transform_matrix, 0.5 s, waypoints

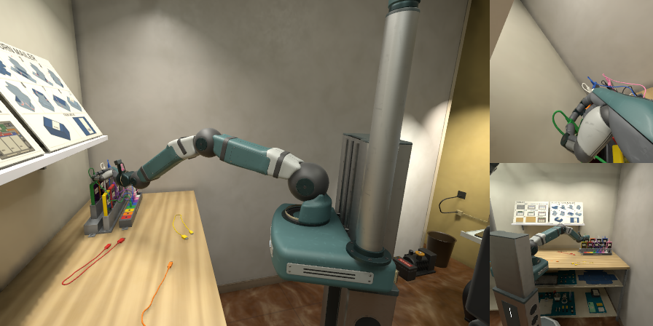R 920 -173 223, 91 39 -17, 41 -91 8, 0, tips 18 37 105, 18 57 108, 6 45 63. Base. Camera 140 686 501, 15 -97 -20, -99 -16 3
matrix: 0.118 0.407 0.906 0.920 0.143 -0.910 0.390 -0.173 0.983 0.084 -0.166 0.223; gripper: 0.000; thumb: 0.018 0.037 0.105; index: 0.018 0.057 0.108; middle: 0.006 0.045 0.063
base: 0.000 0.000 0.000

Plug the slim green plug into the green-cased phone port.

matrix: 0.143 0.397 0.907 0.934 0.097 -0.917 0.386 -0.182 0.985 0.033 -0.170 0.221; thumb: 0.019 0.044 0.102; index: 0.020 0.048 0.103; middle: 0.006 0.044 0.063
